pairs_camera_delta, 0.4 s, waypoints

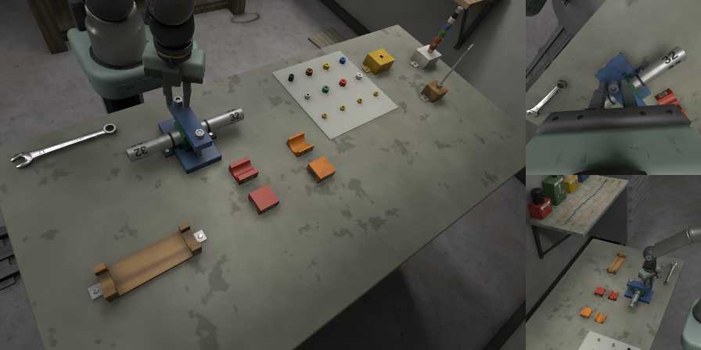R -186 -166 703, -16 53 83, 99 10 13, 27. Camera 631, 17 -53 -83

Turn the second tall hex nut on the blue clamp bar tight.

position x=+0 y=+0 z=-1 rotation rx=+0.8 ry=-2.6 rz=-4.2 grip=+1
